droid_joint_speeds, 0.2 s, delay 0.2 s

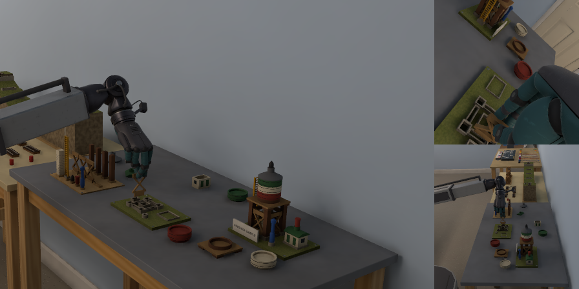R joints 6 102 212 -37 -99 82, 728 -185 96, 1 1 -100, -9 -100 -1, 1, tips 15 39 122, 23 56 121, 6 54 122, -8 29 64, -17 31 56. Torso joints 512. Base. Camera -337 -1490 678, 69 67 -28, 70 -71 5

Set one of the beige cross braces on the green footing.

[0.00, -0.06, -0.006, -0.01, 0.06, 0.00, 1.00, 0.000, 0.000, 0.000, 0.000, 0.000, 0.000, 0.000, 0.000, 0.000, 0.000, 0.000, 0.000, 0.000, 0.000, 0.000, 0.000, 0.000, 0.000, 0.00]
